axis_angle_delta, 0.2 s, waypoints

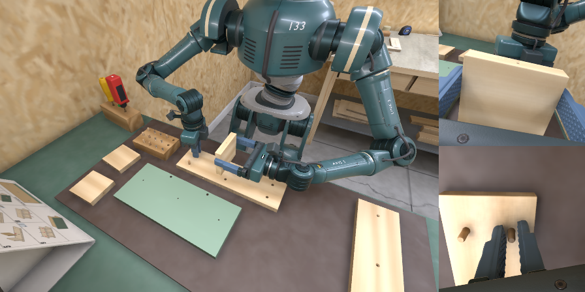R 358 -146 892, -1 0 -100, -97 -25 0, 15. L 382 -11 986, 0 -100 -1, -100 0 -1, 100. Base. Camera 775 186 1429, -62 -36 -70, -48 88 -2

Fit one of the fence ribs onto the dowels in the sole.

right position: 0.1 0.0 0.3; rotation: 0.75 -0.51 -0.42 0.1; gripper: 2.0
left position: 0.0 0.0 0.1; gripper: 8.6
base: 0.0 0.0 0.0
